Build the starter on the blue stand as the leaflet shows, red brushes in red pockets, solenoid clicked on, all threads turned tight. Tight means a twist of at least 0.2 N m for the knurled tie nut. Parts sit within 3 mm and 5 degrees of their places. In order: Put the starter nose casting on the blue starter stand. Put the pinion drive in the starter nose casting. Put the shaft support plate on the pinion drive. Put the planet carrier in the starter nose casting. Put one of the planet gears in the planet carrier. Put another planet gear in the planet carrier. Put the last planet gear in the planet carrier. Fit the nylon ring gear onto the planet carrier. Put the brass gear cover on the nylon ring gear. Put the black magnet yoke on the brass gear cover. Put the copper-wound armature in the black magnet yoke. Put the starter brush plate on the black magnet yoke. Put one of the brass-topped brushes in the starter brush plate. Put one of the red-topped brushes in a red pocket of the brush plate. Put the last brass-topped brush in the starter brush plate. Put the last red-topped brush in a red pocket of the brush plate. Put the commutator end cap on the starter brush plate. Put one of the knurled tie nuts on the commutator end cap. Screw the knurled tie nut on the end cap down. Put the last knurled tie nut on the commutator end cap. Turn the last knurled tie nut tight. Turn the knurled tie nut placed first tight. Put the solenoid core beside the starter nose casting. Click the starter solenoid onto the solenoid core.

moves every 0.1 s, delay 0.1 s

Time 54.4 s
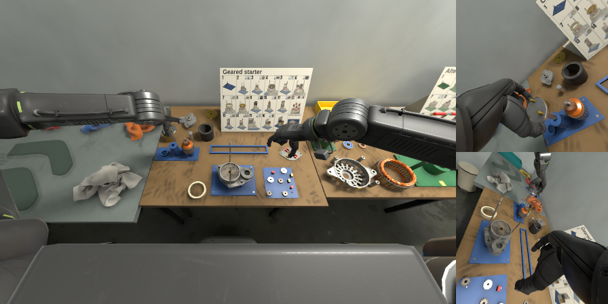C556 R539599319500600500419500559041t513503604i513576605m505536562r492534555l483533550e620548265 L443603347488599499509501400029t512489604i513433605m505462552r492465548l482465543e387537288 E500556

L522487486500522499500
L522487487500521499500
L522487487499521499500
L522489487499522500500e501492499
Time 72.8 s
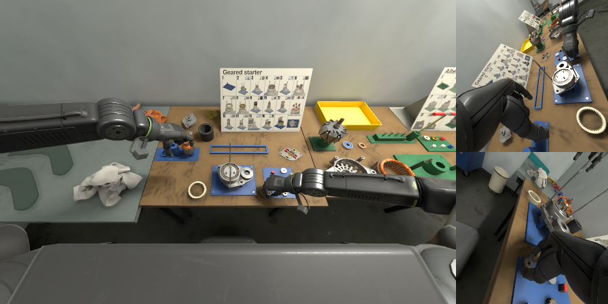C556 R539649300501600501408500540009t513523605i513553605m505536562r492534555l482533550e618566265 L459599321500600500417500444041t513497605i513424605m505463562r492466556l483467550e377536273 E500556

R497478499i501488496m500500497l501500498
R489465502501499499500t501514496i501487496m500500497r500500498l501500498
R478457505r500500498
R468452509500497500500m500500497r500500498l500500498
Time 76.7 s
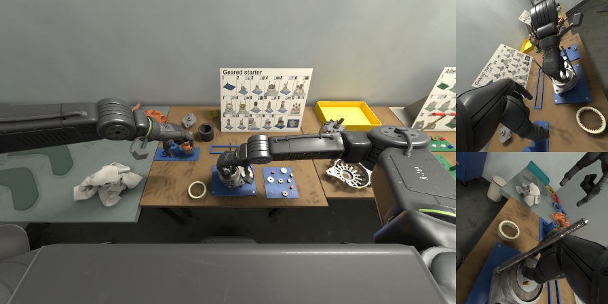C556 R496628314501600500405501533008t512525604i513553605m506538553r491535547l482535543e590568297 L459599321500600500417500444041t513497605i513424605m505463562r492466556l483467550e377536273 E500556

hold
hold
R501499499t502510497i502490497r500501500
Rt501503499i501497499
Rt500499500i500501500r500499500
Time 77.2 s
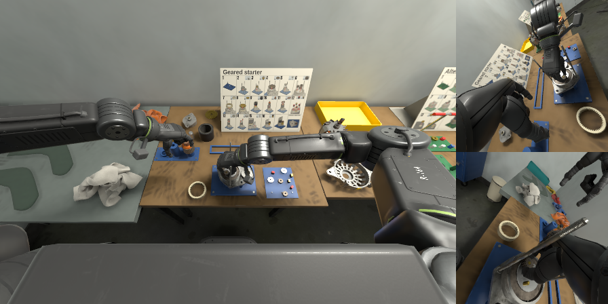C556 R496628314501600500405501533008t512525604i513553605m506538553r491535547l482535543e590568297 L459599321500600500417500444041t513497605i513424605m505463562r492466556l483467550e377536272 E500556

Rt500499500r500499500
Rt500498500i500502500
Rt500498500i500502500
R501498499t500495500i500506500m500500501r500500501l500500501
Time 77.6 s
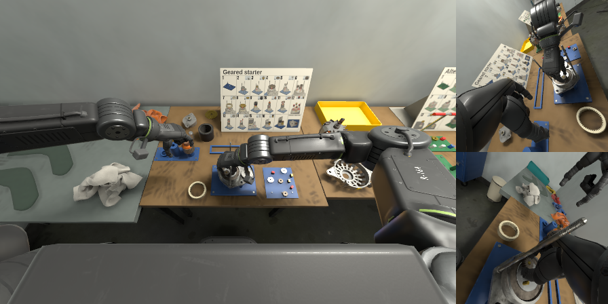C556 R496628314501600500405501533011t512522604i513555606m506538553r491535547l482535543e590568297 L459599321500600500417500444041t513497605i513424605m505463562r492466556l483467550e377536272 E500556

R501496499t500497500i500505500m500499505r500499503l500499503
R500488499i500503500m500500505r500499506l500499505
R503480498m500500505l500500503
R515475494m500500505l500500502
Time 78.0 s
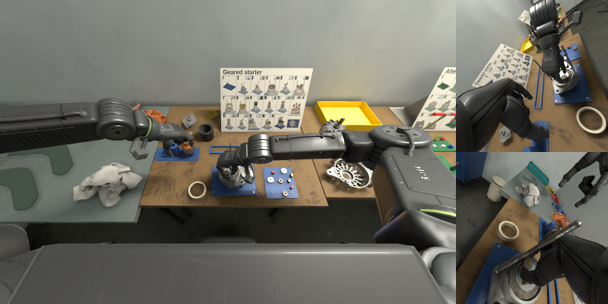C556 R496627314501600500405501533017t512519604i513560605m506537557r491534550l481534545e590568297 L459599321500600500417500444041t513497605i513424605m505463562r492466556l483467550e377536272 E500556

R530476490r500500502l500500501
R545487488500501500500r500500502l500500502
R555499488500503500500
R559512492500508500500m500500501r500500502
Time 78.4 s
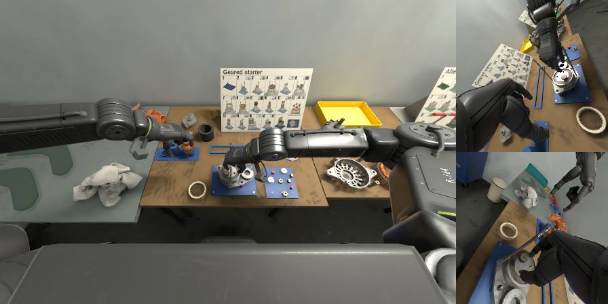C556 R504619312500600500406500533017t512519604i513560605m506537562r491534554l481534548e599562292 L459599321500600500417500444041t513497605i513424605m505463562r492466556l483467550e377536272 E500556

R559520497499513500500l501499502
R558525502499517500500e532498455
R557527504500518500500l501499501e527495458
R557528505500519500500e522496460
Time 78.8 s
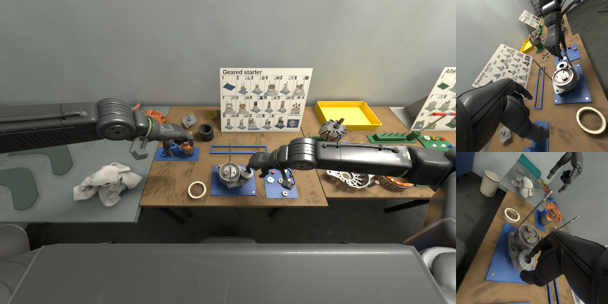C556 R525625310500600500411500545017t512519604i513560605m506537562r492534556l482533550e613561275 L459599321500600500417500444041t513497605i513424605m505463562r492466556l483467550e376536272 E500556

R556528506500518499500
R553528505500518499500
R548528505500516499500
R534525503500511500500
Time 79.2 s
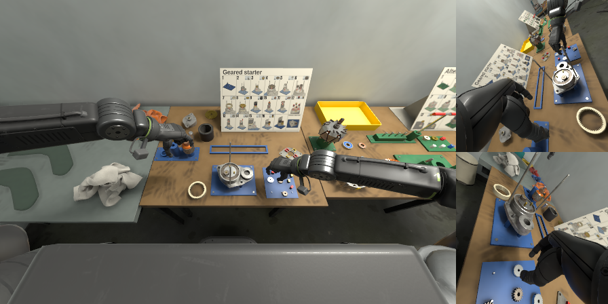C556 R544635313500600500423500564017t512519604i513560605m506537562r492534556l482533550e620560262 L459599321500600500417500444041t513497605i513424605m505463562r492466556l483467550e376536273 E500556

R519521501
R507514500
R502508500
hold
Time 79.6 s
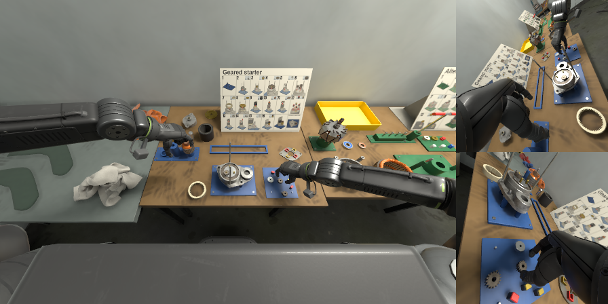C556 R553643313499600500430500571017t512519604i513560605m506537562r492534556l482533550e621561258 L459599321500600500417500444041t513497605i513424605m505463562r492466556l483467550e376536273 E500556

hold
hold
R499504499
R498509499500501499500
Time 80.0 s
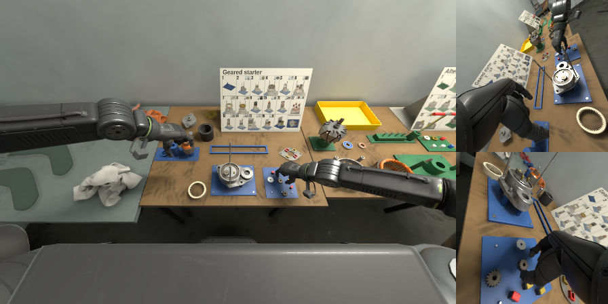C556 R554644314500600500430500571017t512519604i513560605m506537562r492534556l482533550e621562258 L459599321500600500417500444041t513497605i513424605m505463562r492466556l483467550e376536273 E500556

R498512499
R499511499
R500507499
hold
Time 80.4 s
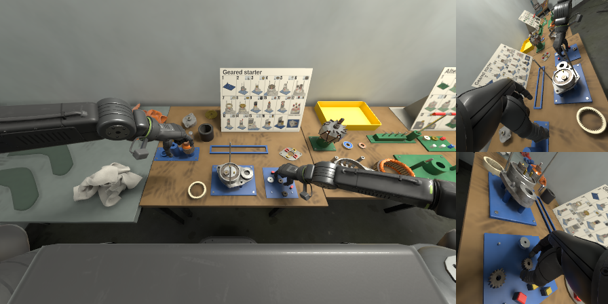C556 R553648313501600500431501572017t512519604i513560605m506537562r492534556l482533550e620564259 L459599321500600500417500444041t513497605i513424605m505463562r492466556l483467550e377536273 E500556

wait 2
Rt500505500i500494500
R500500500501499501500t500510500i500489500
Rt500504499i500495499r500500499
R500501499t501510498i501490497m500500498r500500498l500500498
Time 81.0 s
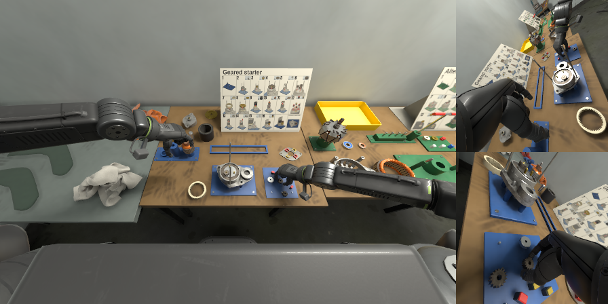C556 R553649314500600500430500572011t512523604i513556606m506537562r492534556l482533550e620564259 L459599321500600500417500444041t513497605i513424605m505463562r492466556l483467550e377536273 E500556

Rt501513496i502487495m500500497r500500497
Rl501500498
R500499499t502513496m500500497r500500498l501501498
R500497499m500500497r500500498
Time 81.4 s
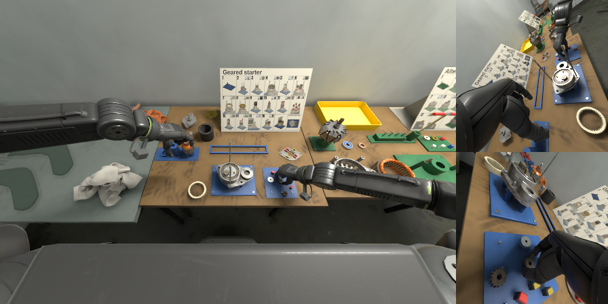C556 R553649314500600501430499571008t512524604i513553605m506537560r492534553l482533548e620564259 L459599321500600500417500444041t513497605i513424605m505463562r492466556l483467550e376536273 E500556

R499488499r500500498l500500498
R496478499t501508498i501492498m500500497r500500498l500500498
R482469500t500505499i501496499r500500498
R466465500m500500498r500501498l500501498
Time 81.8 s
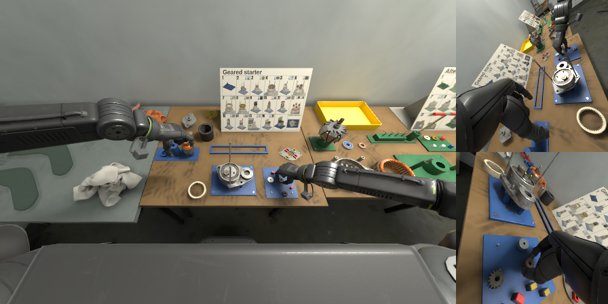C556 R553645313500600501430499571008t513525604i513553605m506537557r492533551l482533546e620563258 L459599321500600500417500444041t513497605i513424605m505463562r492466556l483467550e376536273 E500556

R451466500l500501499
R444467500t501507498i501493498e483508535
R440469499t501508498i501492498m500500499r500501499
R440470499t501509498i501491498l500500499
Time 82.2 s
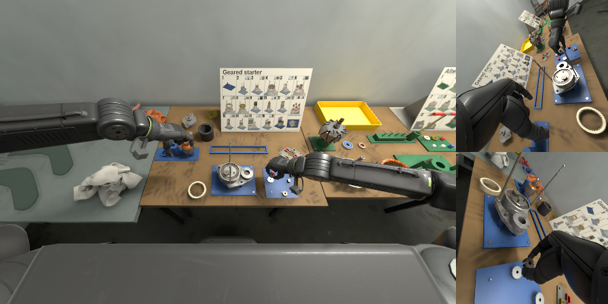C556 R538634314500600500430500571008t513525604i513554605m506537555r492534549l482534544e618564265 L459599321500600500417500444041t513497605i513424605m505463562r492466556l483467550e376536273 E500556

R440470499t501510497i501489497m500501498r500501498
R440471499t501512497l500501499
R443477499i502488496e455508546
R449486499t501510497i502490497r500501499
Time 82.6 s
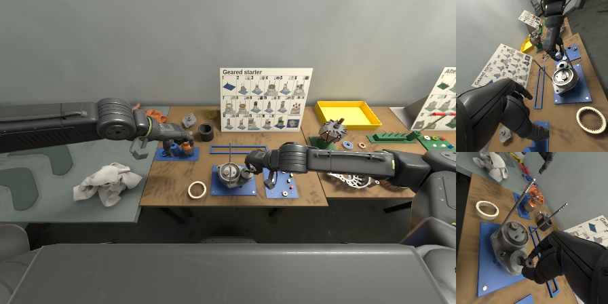C556 R517623314500600500430500571008t513525604i513554605m506538553r492535548l482535543e607568282 L459599321500600500417500444041t513497605i513424605m505463562r492466556l483467550e377536273 E500556

R466500499t501511496i502488496
R483510499t501507498i501493498
R496513499t500505499i500495499
R500509498t500505499m500499501r500499501l500499501
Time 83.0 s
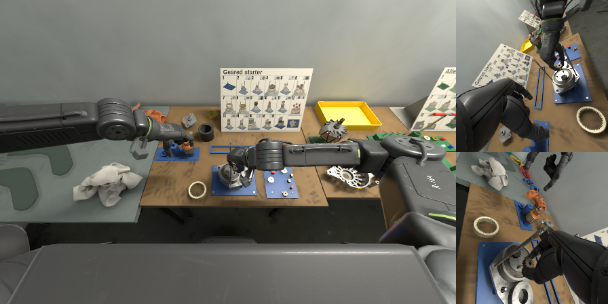C556 R503621314500600500430500571008t513525604i513553605m506538553r492536547l482535543e596571291 L459599321500600500417500444041t513497605i513424605m505463562r492466556l483467550e377536272 E500556

R501504499m500499502r500499502
hold
hold
hold
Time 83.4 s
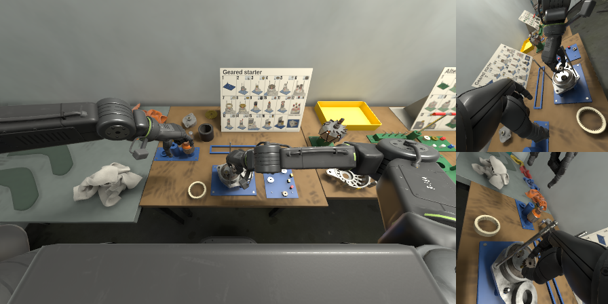C556 R503624314500600501430499571008t512525604i513554605m506537554r492535549l482534544e595573291 L459599321500600500417500444041t513497605i513424605m505463562r492466556l483467550e377536272 E500556

hold
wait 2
R500500498500501499500
hold
R501500498
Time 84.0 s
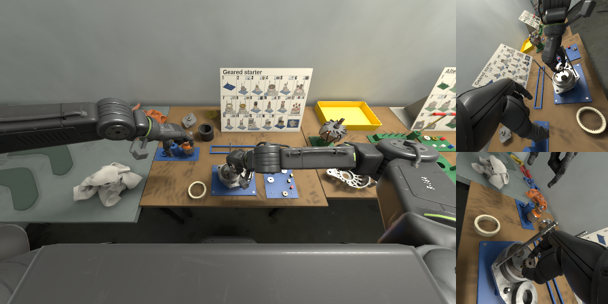C556 R503624314500600500430500572008t512525604i513554605m506537555r492535549l482534544e595573291 L459599321500600500417500444041t513497605i513424605m505463562r492466556l483467550e377536272 E500556

R501500498500500499500
R501502498
R500504499
R500506499
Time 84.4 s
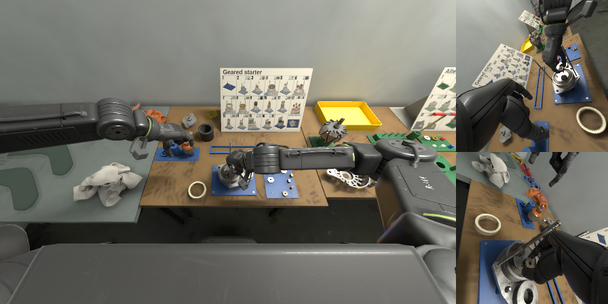C556 R503625314501600500431501572008t512525604i513554605m506537555r492535549l482534544e594573291 L459599321500600500417500444041t513497605i513424605m505463562r492466556l483467550e377536272 E500556

R500507499
R501507499
R501507499
R501506499
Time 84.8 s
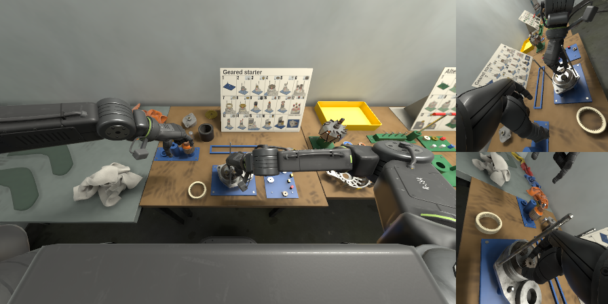C556 R503627314501600500430501572008t512525604i513554605m506537555r492535549l482534544e594575291 L459599321500600500417500444041t513497605i513424605m505463562r492466556l483467550e377536272 E500556

R501506499
hold
R501503499i501494498l501500501
R501499499t500508498i501492498l501500500
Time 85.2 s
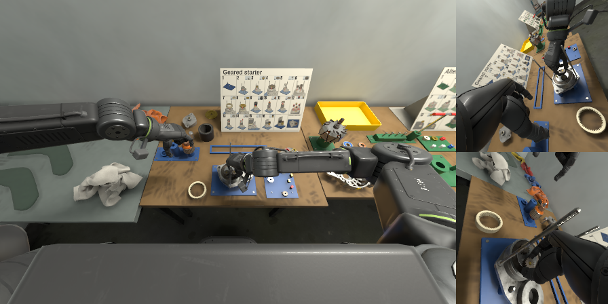C556 R503628314501600501430500572008t512524604i513554605m506537555r492535549l482534544e594576291 L459599321500600500417500444041t513497605i513424605m505463562r492466556l483467550e377536273 E500556

Rm500501499r499501499
hold
Rt501508498l500501499
hold
R500500499
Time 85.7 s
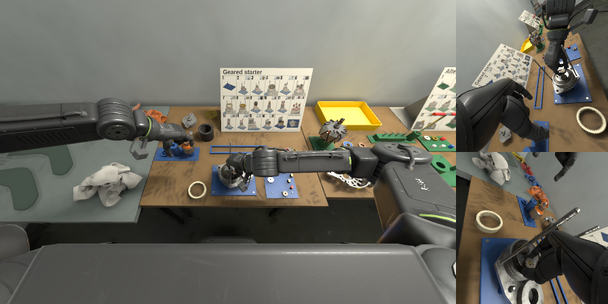C556 R503628314501600500431501572009t512525604i513554605m506538554r491536548l482535544e594575291 L459599321500600500417500444041t513497605i513424605m505463562r492466556l483467550e377536272 E500556

Rt501505499i501495499 L501499501500503500500
R500499499t500501500i500499500 L501499507500509500500
Rt500499500i500501500 L502499513500515500500
Rt500498500i500502500 L503499517500519500500
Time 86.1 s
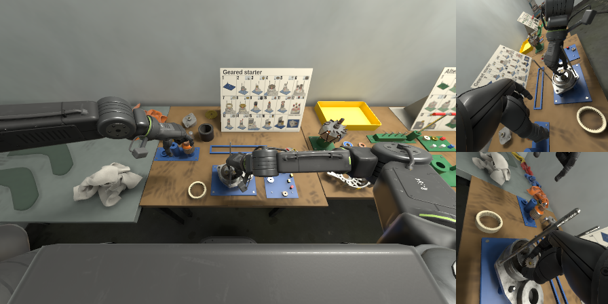C556 R503628314501600500431501572009t512524604i513554606m506538554r491536548l482535543e594575291 L459599322500600500415500447041t513497605i513424605m505463562r492466556l483467550e377536273 E500556

Rt500498500i500502500 L503499519500521500500
R501499499t500497500i500503500 L503499519501522500500
Rt500497500i500504500m500500501r500500501l500499501 L503499518501522500500
R501498499t500497500m500499504r500499503l500499503 L503498518501522500500
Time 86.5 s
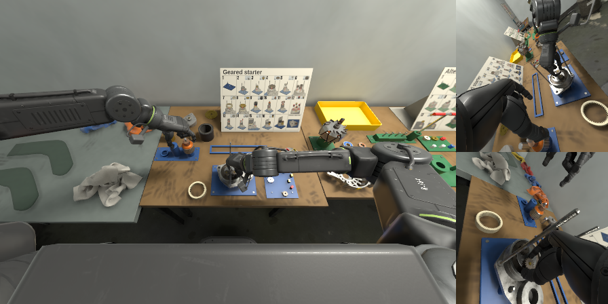C556 R503628314501600500431501572013t512522604i513557606m506538554r491536548l482535543e594575291 L460599328500600500405500469041t513497605i513424605m505463562r492466556l483467550e381536279 E500556

R501494499m500500505l501498504 L503498518500522500500e516505522
R500486499m499500505r500498505l500499504 L503499518500521500500e518505523
R504481498501498500500m499500505l500500502 L503499518500521500500e519506523
R515481495502495499500m500500502l500500501 L503499518501521500500e520505522
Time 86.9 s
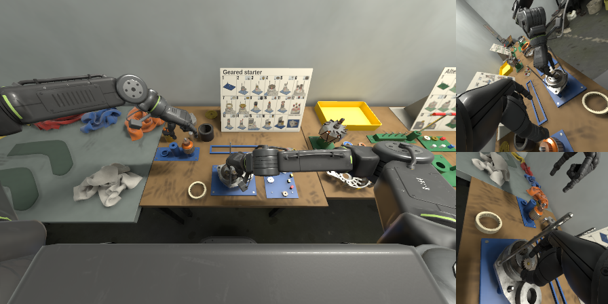C556 R503626314502600500431501572017t512519604i513560606m506537558r491535551l482533547e594574291 L461599335500600500400500496041t513497605i513424605m505463562r492466556l483467550e386538286 E500556

R527488491504490499500m500500502r500500502l500500501 L503499518501522500500
R536500488506486498500m500500501 L503501518501522500500
R541510486507483497500 L503504516500519500500
R543516486507481497500l501500501 L503509511
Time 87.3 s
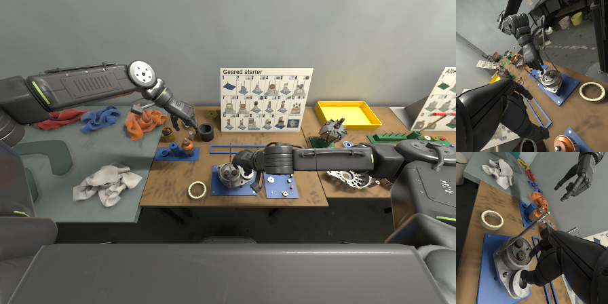C556 R511622312503600505424499565017t512519604i513560606m505537561r491534555l481533549e602569286 L462598342500600500403500523041t513497605i513424605m505463562r492466556l483467550e393540294 E500556

R543517486507481497500m500500501 L502511506
R543517486508481497500 L500509503501501500500
R542517486508481497500l500499501
R543517486508481497500 L500502499
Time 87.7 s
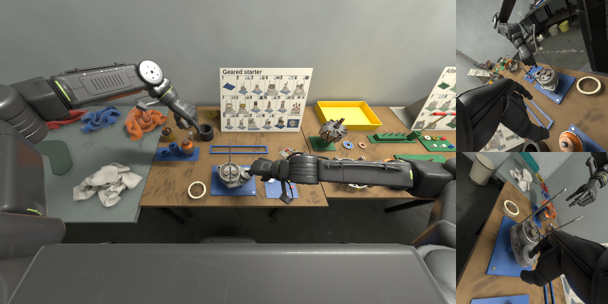C556 R526627307504599515411497545017t512519604i513560606m505537562r491534555l482533550e614564271 L462602345500600500405500532041t513497605i513424605m505463562r492466556l483467550e397543298 E500556

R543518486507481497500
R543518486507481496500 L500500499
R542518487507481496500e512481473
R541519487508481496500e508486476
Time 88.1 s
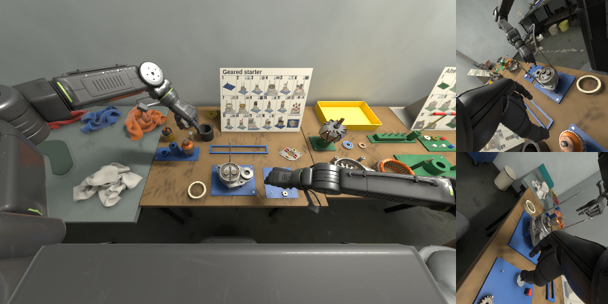C556 R541634303503597526403497522017t512519604i513560606m505537562r491534555l482532550e622558257 L462603346500600500405500533041t513497605i513424605m505463562r492466556l483467550e397544298 E500556

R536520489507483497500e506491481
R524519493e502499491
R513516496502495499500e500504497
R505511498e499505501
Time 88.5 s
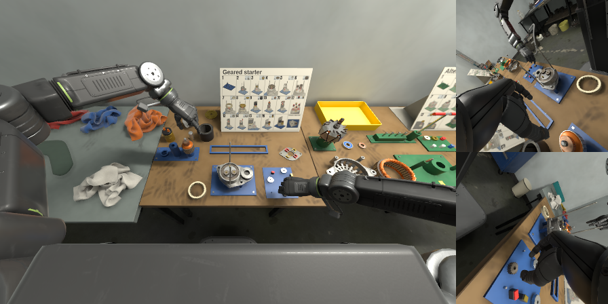C556 R554641299500594534400499503017t512519604i513560606m505537562r491534555l482532550e624555250 L462603346500600500405500532041t513497605i513424605m505463562r492466556l483467550e397544298 E500556

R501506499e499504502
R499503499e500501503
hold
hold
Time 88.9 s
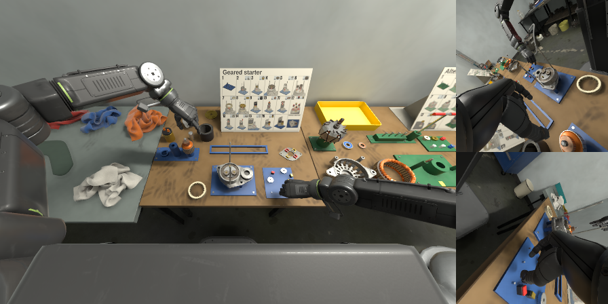C556 R555644299500594534400500501017t512519604i513560606m505537562r491534555l482532550e624556250 L462603346500600500405500532041t513497605i513424605m505463562r492466556l483467550e398544298 E500556

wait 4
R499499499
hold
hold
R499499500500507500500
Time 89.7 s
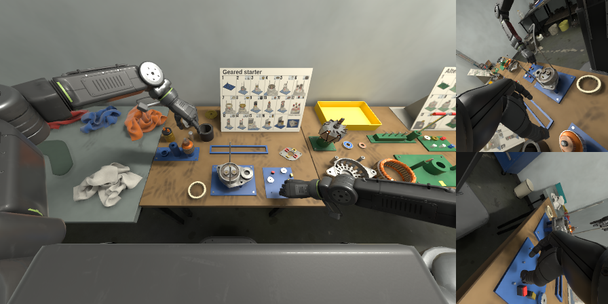C556 R555644299500594534400500501017t512519604i513560606m505537562r491534555l482532550e624556250 L462603346500600500405500532041t513497605i513424605m505463562r492466556l483467550e397544298 E500556

R499498501500515500500
R499497502500520500500
R500497503500522500500
R500496504501522500500
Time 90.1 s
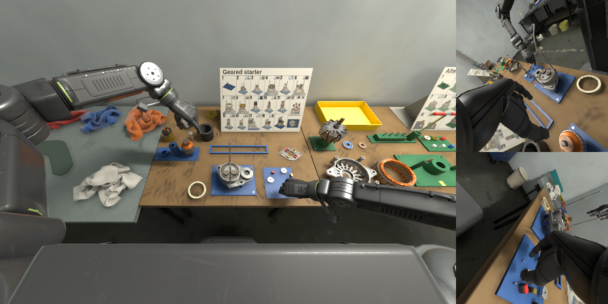C556 R555644299506594533402500518017t512519604i513560606m505537562r491534555l482532550e624557249 L462603346500600500405500532041t513497605i513424605m505463562r492466556l483467550e397544298 E500556

R500497505501522500500
R500496505501522500500
R500497504501522500500
R500496504501522500500
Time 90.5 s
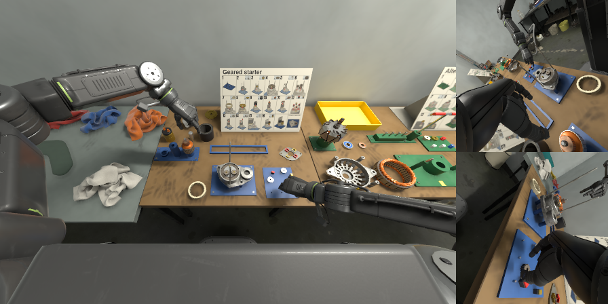C556 R556643301515594530410500544017t512519604i513560606m505537562r491534555l482532550e624559247 L462603346500600500405500532041t513497605i513424605m505463562r492466556l483467550e397544298 E500556

R500496504501522500500
R500496505500522500500
R500497504500522500500
R500497504500521500500
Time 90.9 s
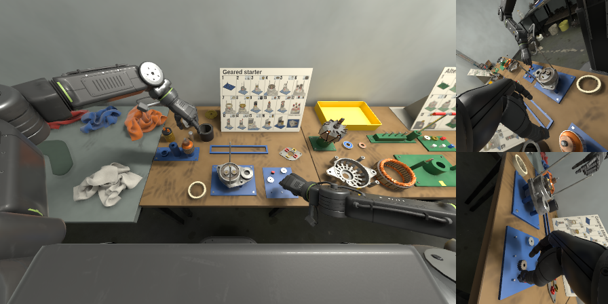C556 R556642303522594525425500566017t512519604i513560606m505537562r491534555l482532550e623562248 L462603346500600500405500532041t513497605i513424605m505463562r492466556l483467550e398544298 E500556

R500498504501521500500
R500498504500521499500
R500498504500521499500
R500499505500520499500
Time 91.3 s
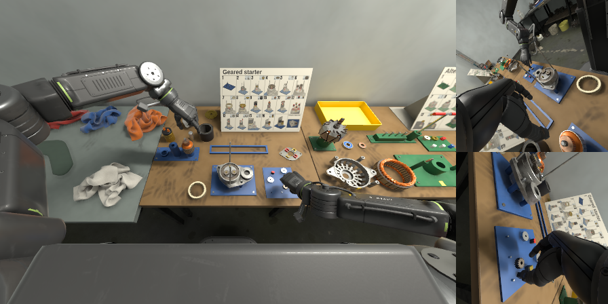C556 R557641304528594519445500583017t512519604i513560606m505537562r491534555l482532550e621567251 L462603346500600500405500532041t513497605i513424605m505463562r492466556l483467550e398544298 E500556

R501501505500519500500
R501505504500513500500e493510512
R501508503
R500507502
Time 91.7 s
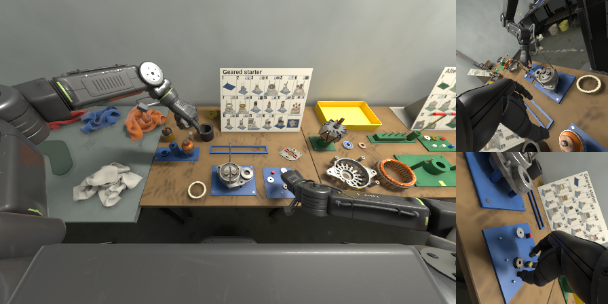C556 R557642306531594512463500593017t512519604i513560606m505537562r491534555l482532550e619572255 L462603346500600500405500532041t513497605i513424605m505463562r492466556l483467550e398544298 E500556

R500505501
hold
hold
hold
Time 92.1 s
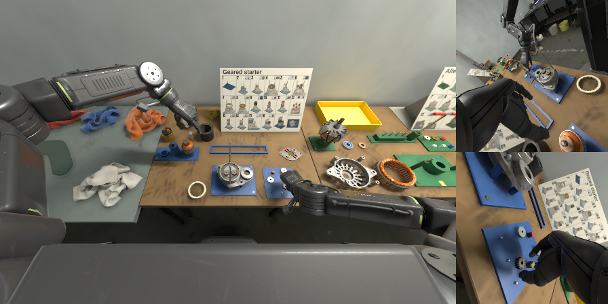C556 R557644307532594512463500593017t512519604i513560606m505537562r491534555l482532550e618573256 L462602346500600500405500532041t513497605i513424605m505463562r492466556l483467550e397544298 E500556

R499504499
R498509498501499499500
R498512498
R499511498
R499507499
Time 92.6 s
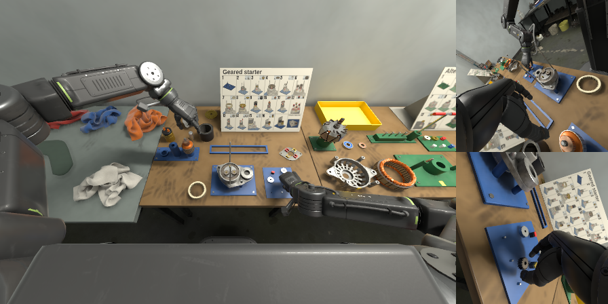C556 R557646307532594513463500593017t512519604i513560606m505537562r491534555l482532550e617574257 L462603346500600500405500532041t513497605i513424605m505463562r492466556l483467550e398544298 E500556

hold
hold
hold
R500500499500501501500t501502500i500496500
R500501500t501508500i500494500
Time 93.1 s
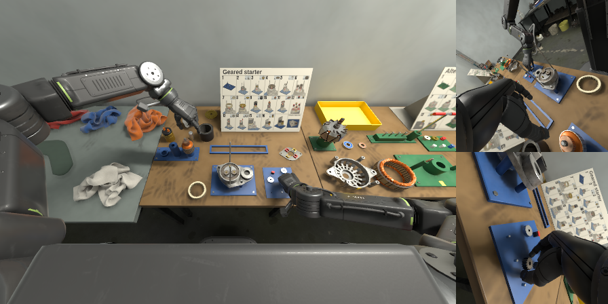C556 R557648307532594513463500593017t512519604i513560606m505537562r491534555l482532550e617575257 L462603346500600500405500532041t513497605i513424605m505463562r492466556l483467550e398544298 E500556

Rt500510500i500494500
Rt500504500i500493499
Rt500504500i501492499
Rt501503499i501493498l501500499
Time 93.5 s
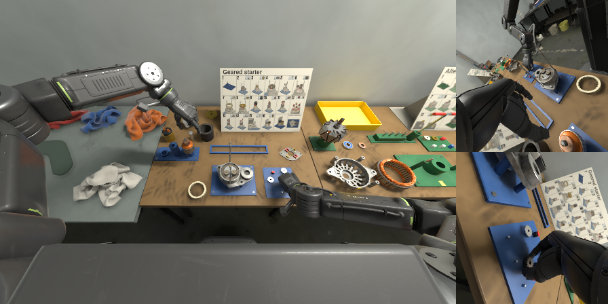C556 R557648307532594513463499593009t512526605i512557606m505537562r491534555l482532550e617575257 L462603346500600500405500532041t513497605i513424605m505463562r492466556l483467550e398544298 E500556

R501500498t502509497i502489497m500500498r500500498l501500498
R501498498t502513495i503485495m500500497
R500489498i502486496r500500498l501500498
R498480500500499500500t501509497i501490497m500500497r500500498l501500498
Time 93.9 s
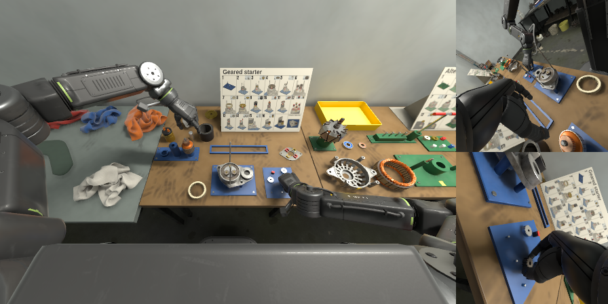C556 R557648307532594513463500593007t513526604i513554605m505537561r491534554l482533549e617575257 L462603346500600500405500532041t513497605i513424605m505463562r492466556l483467550e398544298 E500556

R494475501500495500500t500505499i500494499r500500498
R489477502500490500500m500500497r500500498l500500498
R484482503500485500500r500500498
R482487503500481500500m500500497l500501499
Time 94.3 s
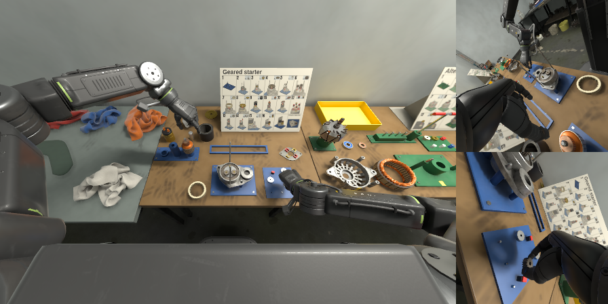C556 R555641307531594514459500591008t513525604i513555606m505537558r491534552l483533547e618572257 L462602346500600500405500532041t513497605i513424605m505463562r492466556l483467550e398544298 E500556

R480490503500478500500
R480491504500477500500t501508498i501493498m500500499r500501499l500501499
R479492504500477501500
R480492504500478501500t501509498i501492498r500501499l500501499
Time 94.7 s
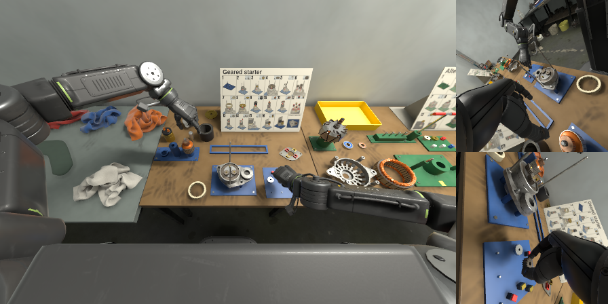C556 R548637309527594521437500578008t512525604i513554606m505537555r492534550l482534546e618570258 L462603346500600500405500532041t513497605i513424605m505463562r492466556l483467550e398544298 E500556

R480492504500478501500t501510497i501491497m500500499r500501498l500501499
R480491504500477500500t501512497i501489497l500501499e497492513
R480491504500477500500t501513496i502488496m500501498r500501498l500501498e497492514
R480491504500477500500t501514496i502487496e496491516
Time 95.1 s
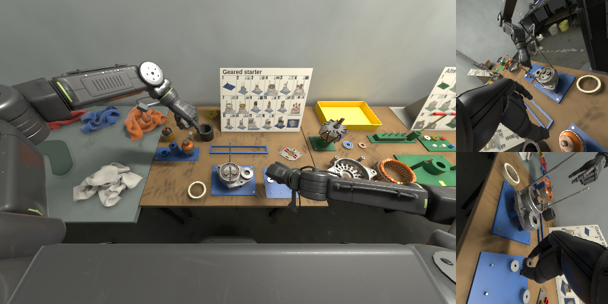C556 R541634311520594528418500557008t513525604i513554606m505537554r492535549l482535544e618568261 L462603346500600500405500532041t513497605i513424605m505463562r492466556l483467550e398544298 E500556

R480492504500478501500
R480492504500478501500
R480492504500478500500
R480491504500477500500
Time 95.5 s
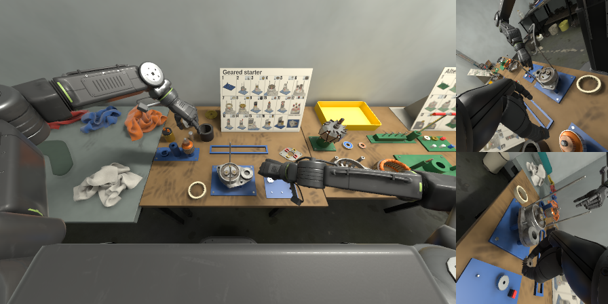C556 R533632313511594532405500533008t512526604i513554605m505538553r492536547l482535543e616566267 L462603346500600500405500532041t513497605i513424605m505463562r492466556l483467550e398544298 E500556

R480491504500477500500
R479490504500478501500
R475488505500484500500
R470486506500490500500
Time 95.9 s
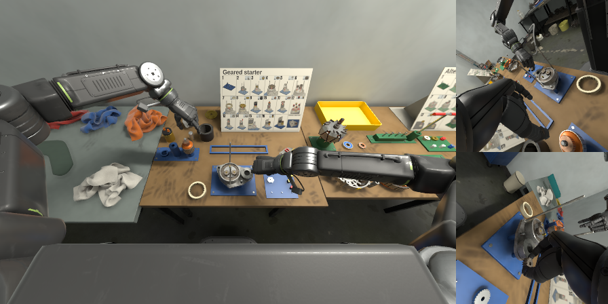C556 R526629315502594534400500505008t512526604i513554605m505538553r492536547l482535543e613562274 L462603346500600500405500532041t513497605i513424605m505463562r492466556l483467550e398544298 E500556

R460481507t501509497i501491497r500501499
R451478508t501506499i501494499r500501500e465500539
R446479508m500499501r500500501l501499501
R449487507m500499502
